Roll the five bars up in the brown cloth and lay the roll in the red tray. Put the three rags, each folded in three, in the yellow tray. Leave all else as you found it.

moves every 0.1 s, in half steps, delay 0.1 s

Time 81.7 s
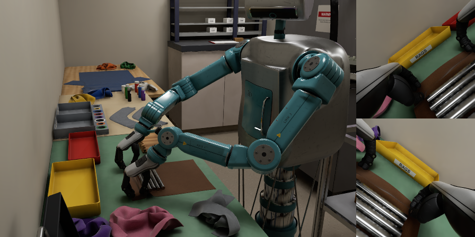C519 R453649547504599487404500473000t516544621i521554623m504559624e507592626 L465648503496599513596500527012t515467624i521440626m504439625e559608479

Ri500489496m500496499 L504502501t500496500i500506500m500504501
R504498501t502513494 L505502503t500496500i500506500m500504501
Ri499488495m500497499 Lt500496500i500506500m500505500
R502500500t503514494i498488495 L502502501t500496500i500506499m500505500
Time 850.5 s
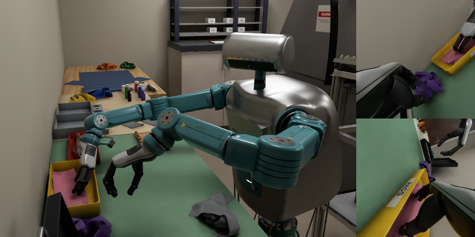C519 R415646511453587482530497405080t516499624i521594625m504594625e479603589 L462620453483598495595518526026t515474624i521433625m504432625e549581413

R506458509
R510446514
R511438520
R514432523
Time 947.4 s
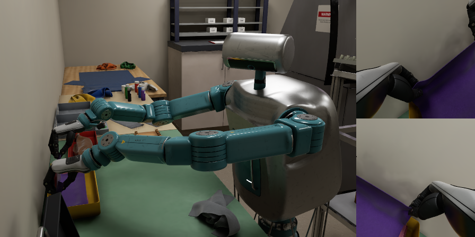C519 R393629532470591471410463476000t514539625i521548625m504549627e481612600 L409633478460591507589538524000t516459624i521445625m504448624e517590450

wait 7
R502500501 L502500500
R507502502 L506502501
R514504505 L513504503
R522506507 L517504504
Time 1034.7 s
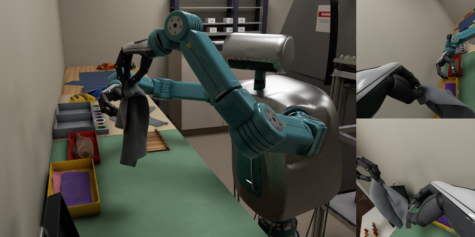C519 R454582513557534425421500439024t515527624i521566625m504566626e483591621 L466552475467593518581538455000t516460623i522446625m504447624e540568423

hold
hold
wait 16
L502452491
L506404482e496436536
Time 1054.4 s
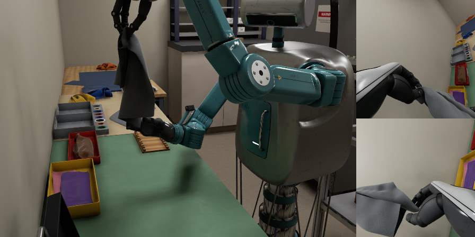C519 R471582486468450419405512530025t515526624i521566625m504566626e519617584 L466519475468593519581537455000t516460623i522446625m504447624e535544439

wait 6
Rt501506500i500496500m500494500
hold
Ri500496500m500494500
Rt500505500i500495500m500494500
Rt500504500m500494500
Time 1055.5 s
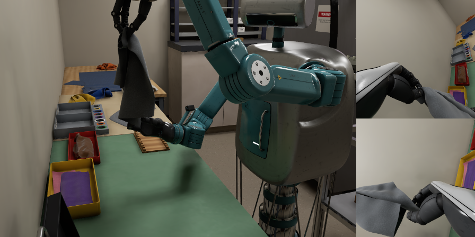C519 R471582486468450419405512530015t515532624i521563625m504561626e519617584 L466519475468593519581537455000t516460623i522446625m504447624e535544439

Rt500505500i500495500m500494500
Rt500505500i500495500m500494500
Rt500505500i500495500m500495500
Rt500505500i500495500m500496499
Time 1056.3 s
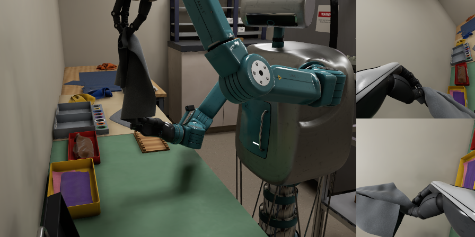C519 R471582486468450419405512530000t515539626i521553626m504549626e519617584 L466519475468593519581537455000t516460623i522446625m504447624e535544439

Rt501515495i499490497m501494498
Rt502523491i498487494m501493496
Rt502526490i498485494m501492496
hold
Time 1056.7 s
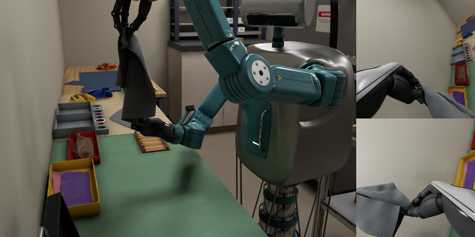C519 R471582486468450419405512530000t515539626i522552626m504547626e519617584 L466519475468593519581537455000t516460623i522446625m504447624e535544439

hold
hold
hold
hold
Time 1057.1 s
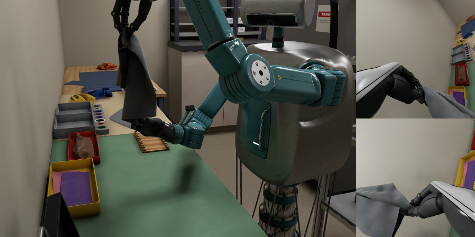C519 R471582486468450419405512530000t515540625i525549625m505547626e519617584 L466519475468593519581537455000t516460623i522446625m504447624e535544439

hold
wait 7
R499500502502496501500 L500502498
R498498507502492501500 L501504494504498499500
R494494516505484503500 L504508489508496498500
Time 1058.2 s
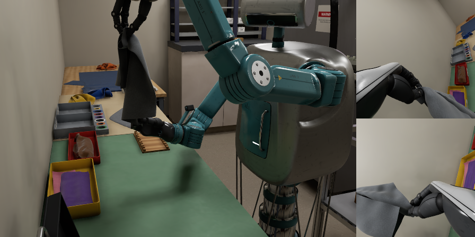C519 R471582486470451418405512528000t515540625i525549625m505547626e519617585 L466519475468593519581537455000t516460623i522446625m504447624e535544439

R489490523505476505500 L504514483512494497500
R486488528508470506500 L505518478515492494500
R486488528510466506500e460462573 L505518476517490494500
R487486530510464506500m500492495 L506520474517490494500
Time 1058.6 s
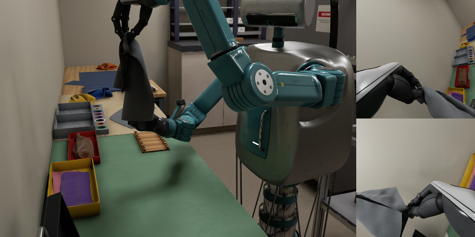C519 R469580491487454412401507511000t515541625i525549625m505547626e514614596 L467522471469592526584539463000t516460623i522446625m504447624e537548436

R487486530510464506500 L507520476517492494500
R485486530510466506500 L507520476517492494500
R488484528508466508500 L507520476515492494500
R491484521508468506500t503524491m502493496e537540499 L507518478515492494500
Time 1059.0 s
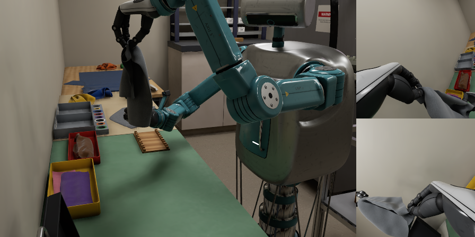C519 R467577497513460409401503485000t514541625i525549625m503547625e507606609 L469527467471589535588539474000t516460623i522446625m504447624e539554432

R488494519509474504500e563572464 L506514482513492495500
R487498522509478504500e555560454 L504514483511492495500
R487492524512478507500e518520473 L504518481513492495500
R489482523513476511500e483486498 L504522481515492494500
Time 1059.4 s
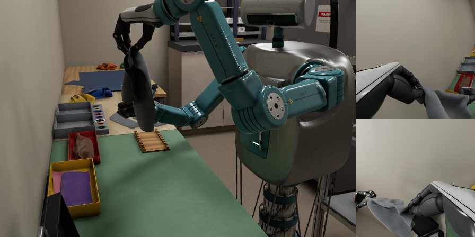C519 R465576502531467411406501467000t515542625i525549625m504548626e517616605 L470530463472586542591538483000t516460623i522446625m504447624e542559430

R493472522518480516500e461462520 L504524483515492494500
R494466518523488519500 L503526487515492494500
R495462515526492523500 L504528489517492494500
R495462514526494523500 L504530489517490494500
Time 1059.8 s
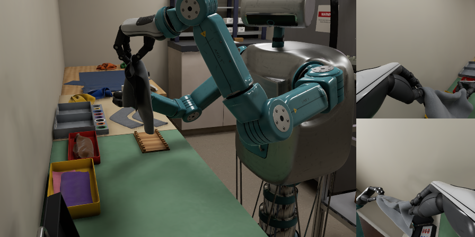C519 R464570506545485412411496455000t515542625i525549625m504548626e510609608 L471535460472582550593536493000t516460623i522446625m504447624e544565427

R495460514526494525500 L502530489517490494500
R495460514526494525500 L502530489515492494500
R495460514526494525500 L502530491515492494500
R495460514528496524500 L502530491515492494500
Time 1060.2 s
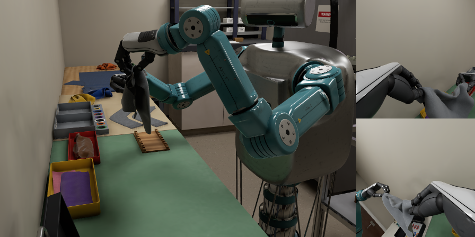C519 R463563509549511414414489450000t515542625i525549625m504548626e502597613 L471541458472576558595532503000t516460623i522446625m504447624e548572426

R497460513528496524500 L504530489517490494500
R496460511526496525500 L504530489518490496500
R496462511526496525500 L502530491516492496500
R498462509526498525500 L501528494515492494500
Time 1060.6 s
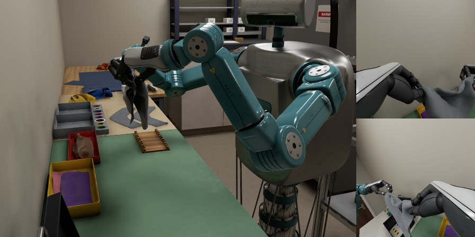C519 R462555512548537420418485444000t515542625i525549625m504548626e495584614 L472548456470570565595528514000t516460623i522446625m504447624e551579425

R499462504526500525500 L500526498515492494500
R502464500525504525500 L499526504513492495500
R505466495523506527500 L498526509513492495500
R504466491523508527500 L496524511513494495500
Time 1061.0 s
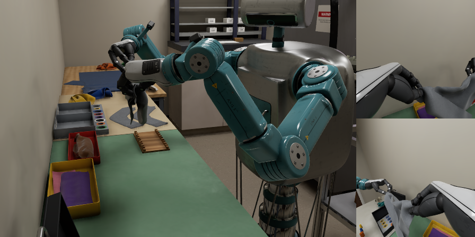C519 R462549513538559429421481442000t515542625i525549625m504548626e491571613 L472553456469564571595522522000t516460623i522446625m504447624e554585425

R505466488523510527500 L497522513514494497500
R505468488523512525500 L497522515512494497500
R505468488523512525500 L495522515511492495500
R505468488523512527500 L495522515513492495500
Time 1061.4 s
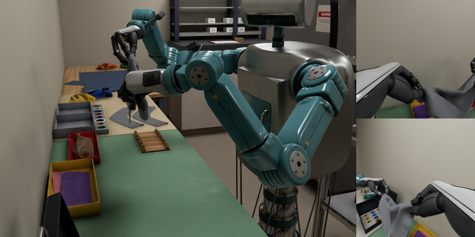C519 R462542511519576438421475444000t515542625i525549625m504548626e490559610 L471558459467558575594517529000t516460623i522446625m504447624e556590427

R505468488521512528500 L495524515513494495500
R507468488521512528500 L495522515512494497500
R507470488523512527500 L495522515512494497500
R507470488523512527500e508440473 L497522515513494495500
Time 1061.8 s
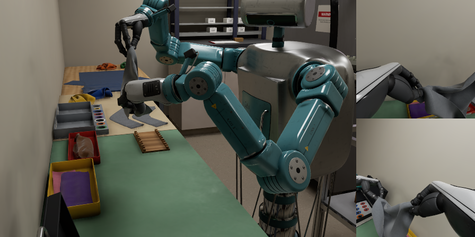C519 R463536509497587451422467447000t515542625i525549625m504548626e489548605 L470562463465551578593511535000t516460623i522446625m504447624e557595429

R505470488523512525500 L497522515513492495500
R505470488521512526500 L495522515511492495500
R505474486521510526500 L495520515511494495500
R504478489518510522500 L497518513510494498500
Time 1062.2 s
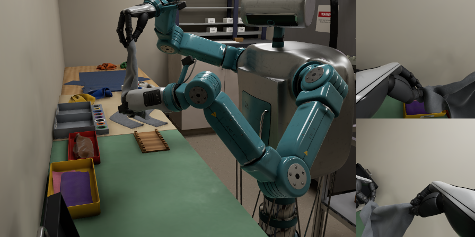C519 R463530507476591467424461448000t515542625i525549625m504548626e491536599 L469567466462545581591504541000t516460623i522446625m504447624e559600432

R502484493512506516500 L498514509508496498500
R503490497506502509500
R500496500503502503500 L499502502
hold
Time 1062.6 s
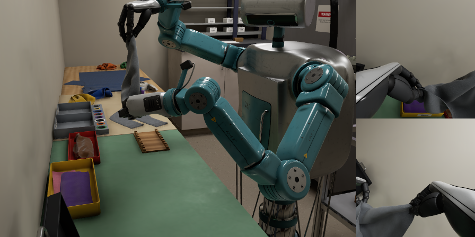C519 R463526506466591475426458447000t515542625i525549625m504548626e493530594 L468569468461542582590501543000t516460623i522446625m504447624e560603434

hold
hold
hold
hold
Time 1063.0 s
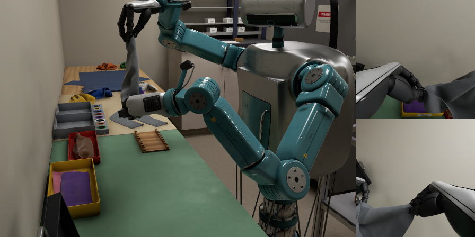C519 R463526506466591475426458448000t515542625i525549625m504548626e493530594 L468569468461542582590501543000t516460623i522446625m504447624e560603434

hold
hold
hold
hold
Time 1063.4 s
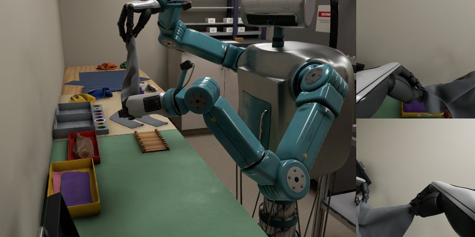C519 R463526506466591475426458448000t515542625i525549625m504548626e493530594 L468569468461542582590501543000t516460623i522446625m504447624e560603434

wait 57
Lt501485494i498511496m500504498
Lt500492497i499506498m500501499
Lt499502501i500498500m500496501
Lt500505501i500495500m500494501
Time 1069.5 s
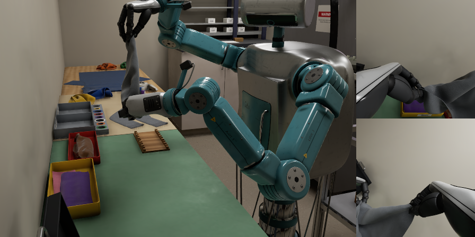C519 R463526506466591475426458448000t515542625i525549625m504548626e493530594 L468569468461542582590501543000t516461623i521446625m504447624e560603434

Lt499505501i500495500m500495501
Lm500497500
Lm500499500
hold
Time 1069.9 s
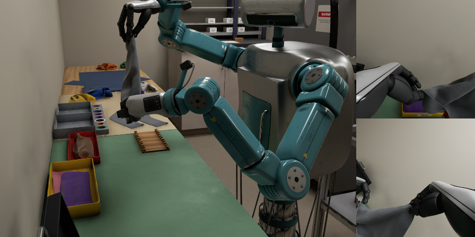C519 R463526506466591475426458448000t515542625i525549625m504548626e493530594 L468569468461542582590501543009t515465624i521441625m504441625e560603434

Lt500502500i500498500m500498500
hold
hold
hold
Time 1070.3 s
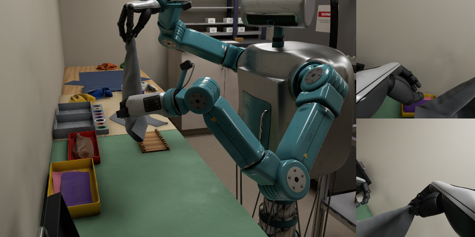C519 R463526506466591475426458448000t515542625i525549625m504548626e493530594 L468569468461542582590501543013t515467625i521439625m504439625e560603434

Lt501503500i500497500m500497500
hold
hold
Lt500501500
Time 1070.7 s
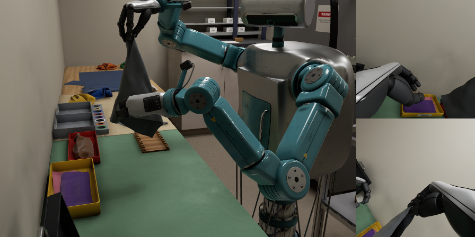C519 R463526506466591475426458448000t515542625i525549625m504548626e493530594 L468569468461542582590501543018t515469625i521437625m504437625e560603434

Lt500503500i500497500m500497500
Li500498500
Lm500498500
hold
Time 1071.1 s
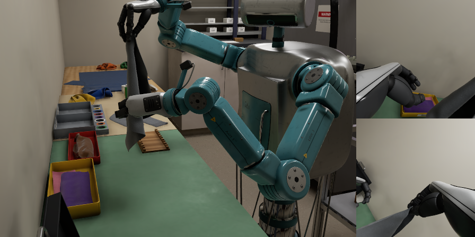C519 R463526506466591475426458448000t515542625i525549625m504548626e493530594 L468569468461542582590501543023t515472625i521434625m504434625e560603434

L501498496i500499500
L504490489
L505484485
L505482485
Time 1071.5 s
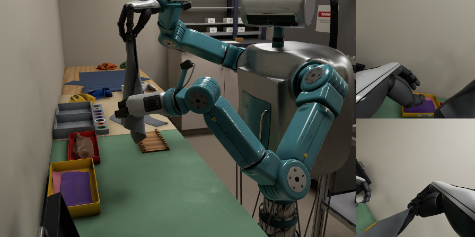C519 R463527506466591475426458448000t515542625i525549625m504548626e493530594 L469568467461542582590501543024t515473625i521433625m504433625e560602433

L505480486
L502480491
L500482500
L496482511
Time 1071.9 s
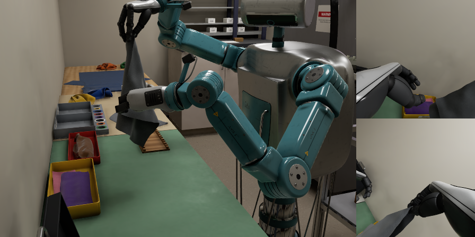C519 R463526506466591475426458448000t515542625i525549625m504548626e493530594 L469564464461542582590501543025t515473625i521433625m504433625e559600431

L496480517
L494480518
L495486514
hold
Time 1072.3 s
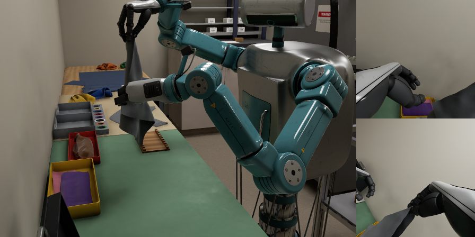C519 R463527506466591475426458448000t515542625i525549625m504548626e493530594 L469560467461542582590501543025t515473625i521433625m504433625e556597432

L500498502
hold
hold
hold
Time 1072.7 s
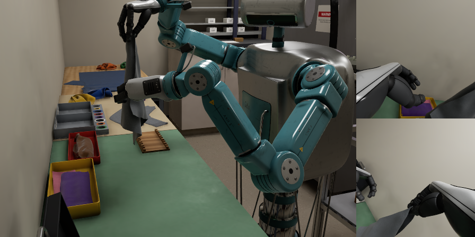C519 R463526506466591475426458448000t515542625i525549625m504548626e493530594 L468559468461542582590501543025t515473625i521433625m504433625e555597432

hold
hold
hold
hold
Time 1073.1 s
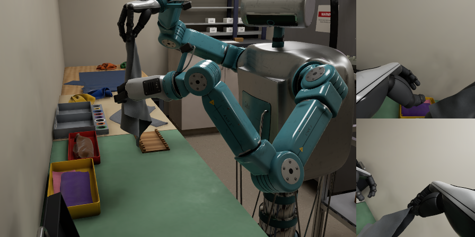C519 R463526506466591475426458448000t515542625i525549625m504548626e493530594 L468559468461542582590501543025t515473625i521433625m504433625e555597432

hold
hold
hold
hold
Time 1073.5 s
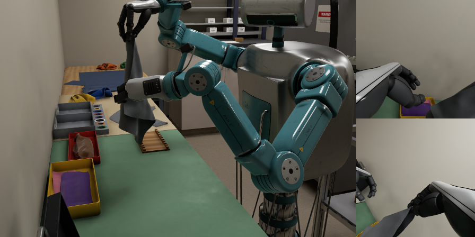C519 R463526506466591475426458448000t515542625i525549625m504548626e493530594 L468559468461542582590501543025t515473625i521433625m504433625e555597432

hold
hold
hold
hold
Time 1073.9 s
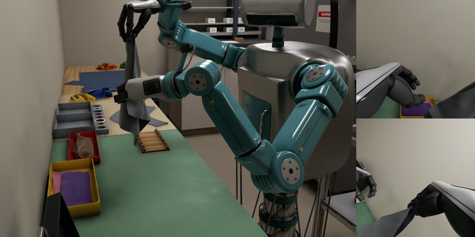C519 R463526506466591475426458448000t515542625i525549625m504548626e493530594 L468559468461542582590501543025t515473625i521433625m504433625e555597432

hold
hold
hold
hold
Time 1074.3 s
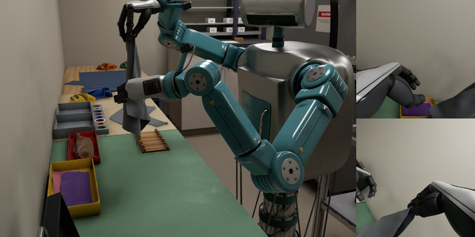C519 R463526506466591475426458448000t515542625i525549625m504548626e493530594 L468559468461542582590501543025t515473625i521433625m504433625e555597432

hold
hold
hold
hold
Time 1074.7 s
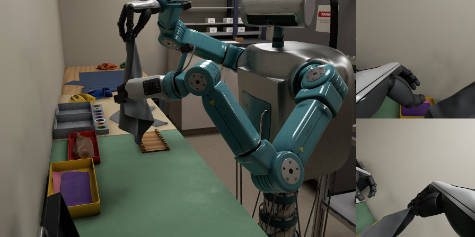C519 R463526506466591475426458448000t515542625i525549625m504548626e493530594 L468559468461542582590501543025t515473625i521433625m504433625e555597432

hold
hold
hold
hold
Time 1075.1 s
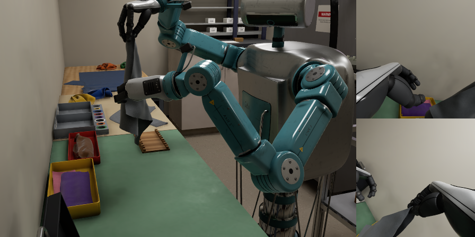C519 R463526506466591475426458448000t515542625i525549625m504548626e493530594 L468559468461542582590501543025t515473625i521433625m504433625e555597432

hold
hold
hold
hold
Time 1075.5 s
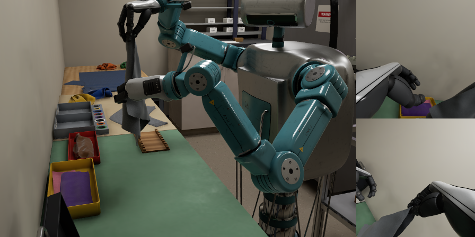C519 R463526506466591475426458448000t515542625i525549625m504548626e493530594 L468559468461542582590501543025t515473625i521433625m504433625e555597432

hold
hold
hold
hold
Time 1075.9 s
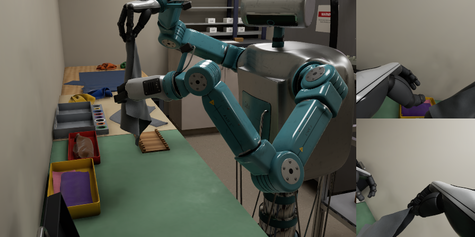C519 R463526506466591475426458448000t515542625i525549625m504548626e493530594 L468559468461542582590501543025t515473625i521433625m504433625e555597432

hold
hold
hold
hold
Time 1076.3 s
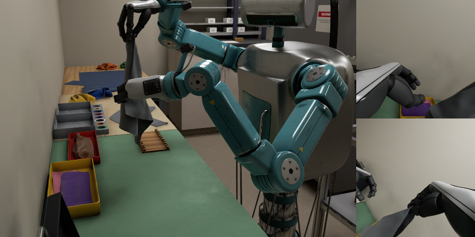C519 R463526506466591475426458448000t515542625i525549625m504548626e493530594 L468559468461542582590501543025t515473625i521433625m504433625e555597432

hold
hold
hold
hold
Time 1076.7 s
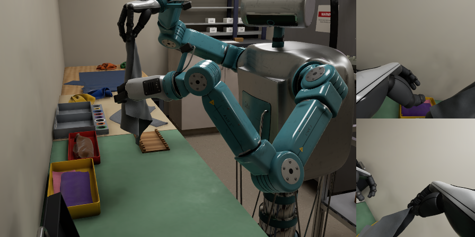C519 R463526506466591475426458448000t515542625i525549625m504548626e493530594 L468559468461542582590501543025t515473625i521433625m504433625e555597432

hold
hold
hold
hold
hold
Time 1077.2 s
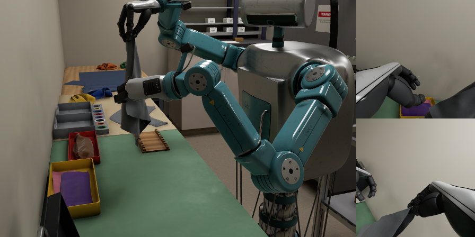C519 R463526506466591475426458448000t515542625i525549625m504548626e493530594 L468559468461542582590501543025t515473625i521433625m504433625e555597432

hold
hold
hold
hold
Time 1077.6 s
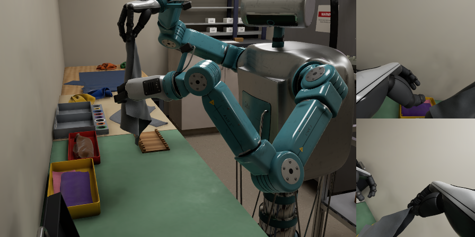C519 R463526506466591475426458448000t515542625i525549625m504548626e493530594 L468559468461542582590501543025t515473625i521433625m504433625e555597432

hold
hold
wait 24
R500504500500498500500 L500502500
R498512500500494500500 L500504500
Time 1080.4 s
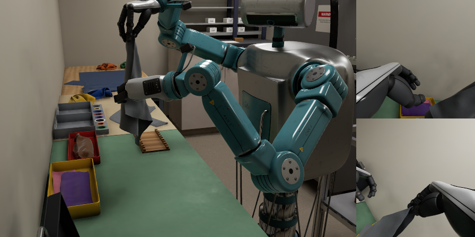C519 R463527506466591475426458447000t515542625i525549625m504548626e493530594 L468559468461542582590501543025t515473625i521433625m504433625e555597432

R494524501500490500500 L502510500498502499500
R492536500500486500500 L501514498495504497500
R490544500500482500500 L501518498493506498500
R488550503500478500500 L503518497493508498500
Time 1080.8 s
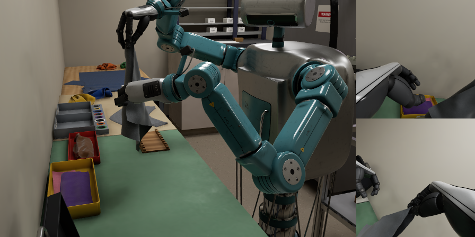C519 R462533506468591473431458441000t515542625i525549625m504548626e492535597 L469562467463545582591500541025t515473625i521433625m504433625e556597432

R486552503500478500500 L503518497493508498500
R488552503500478500500 L503518497493506498500
R488550501500476500500 L503520497493506498500
R488550501500476498500 L503520497493508498500
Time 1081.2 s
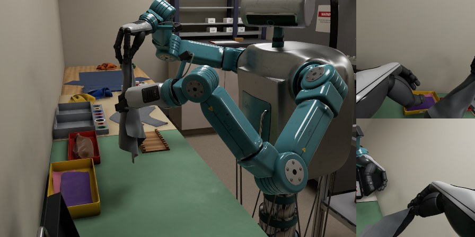C519 R460544506473591468442458431000t514543625i525549625m504548626e490544602 L470566467468549581593501536025t515473625i521433625m504433625e557597431

R488552501500478498500e499532521 L501520498493508498500
R488552503500480500500e499534521 L504520499493506498500
R488550503500480500500e500536516 L504520499493506498500
R488550501500478500500 L501522498493506498500
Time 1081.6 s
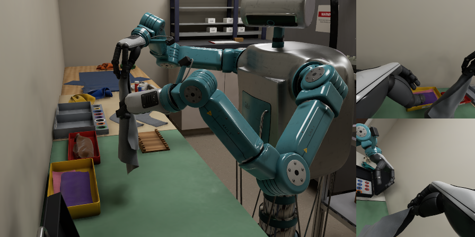C519 R457555506479591464454458422000t514543625i525549625m504548626e489552607 L471570466474554580595501531025t515473625i521433625m504433625e558597430

R490548500500480500500 L501520498496506499500
R492550502500486500500 L504522499498504499500
R492544500500492500500 L501522498498502499500
R494542499500494500500 L500524500498502499500
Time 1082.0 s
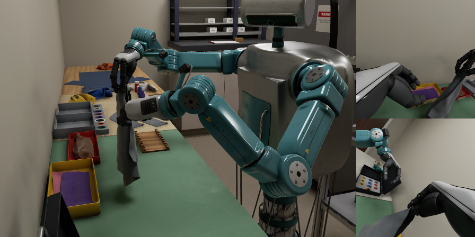C519 R455565507483591461464458417000t514543625i525549625m504548626e489560609 L471575466477557579596501527025t515473625i521433625m504433625e559598430

R496540499 L500526500
R498540499 L500526500
R500538500 L500526500
R502534501 L500526500
